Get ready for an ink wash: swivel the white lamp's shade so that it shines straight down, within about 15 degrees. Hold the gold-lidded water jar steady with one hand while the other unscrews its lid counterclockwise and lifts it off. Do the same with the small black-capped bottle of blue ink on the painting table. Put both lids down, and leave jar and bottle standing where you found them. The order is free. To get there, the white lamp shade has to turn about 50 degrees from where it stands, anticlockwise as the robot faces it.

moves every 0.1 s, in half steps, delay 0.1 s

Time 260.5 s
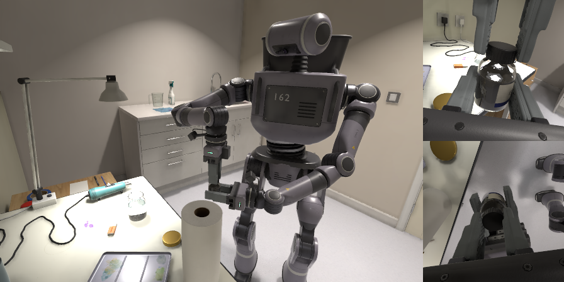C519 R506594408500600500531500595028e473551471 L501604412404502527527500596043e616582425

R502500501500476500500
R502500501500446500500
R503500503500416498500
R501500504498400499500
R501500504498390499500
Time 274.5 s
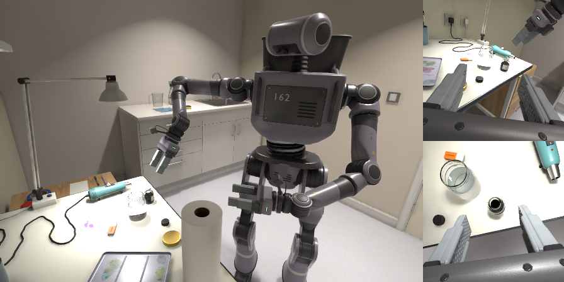C519 R445605452455584469444500583067e462528533 L520604406403502526526500597071e637587421

R502494501500500500503
hold
hold
hold
hold
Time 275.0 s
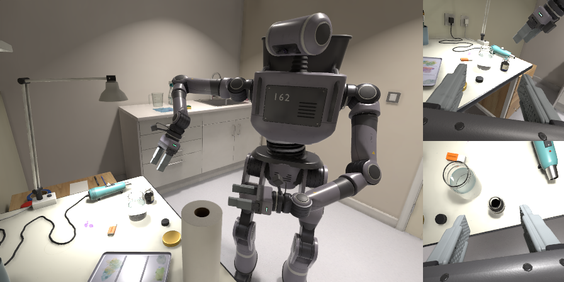C519 R446604452455583469444500583070e463526534 L520604406403502526526500597071e637587421

hold
hold
hold
hold
hold
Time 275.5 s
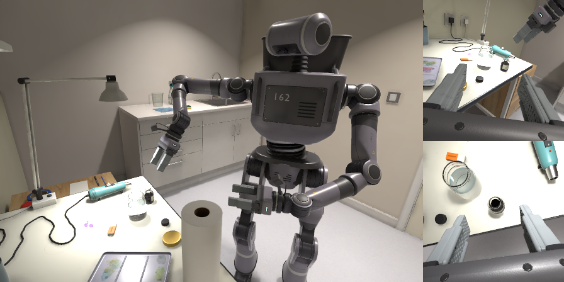C519 R446604452455584469444500583070e463526534 L520604406403502526526500597071e637587421

hold
hold
hold
hold
hold
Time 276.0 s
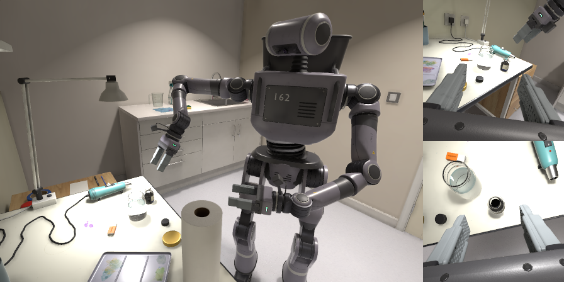C519 R446604452455584469444500583070e463526534 L520604406403502526526500597071e637587421

hold
hold
hold
hold
hold
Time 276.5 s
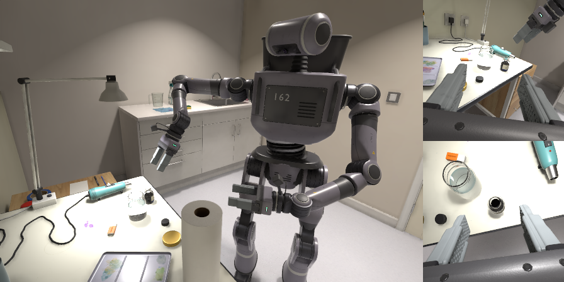C519 R446604452455584469444500583070e462526534 L520604406403502526526500597071e637587421

done
